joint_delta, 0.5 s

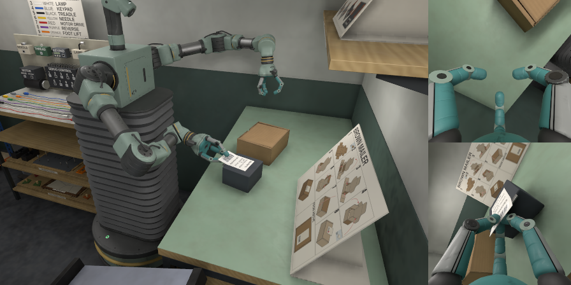R joints 58 29 -97 121 25 -137 -32, 555 -148 81, 96 -23 -14, -13 3 -99, 0, tips 0 -7 147, 6 5 146, -6 5 146. L joints 102 43 -98 67 -109 99 -127, 631 328 178, 16 -13 -98, -51 -86 4, 49, tips 0 33 133, 28 -16 133, -28 -16 133. Torso joints 308. Base. Camera 803 -1009 645, -28 82 -49, 95 33 1

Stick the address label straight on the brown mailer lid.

R509502538545549453485500t500510495i490493493m510493494 Lt500500500i500500500m500500500 B500500500
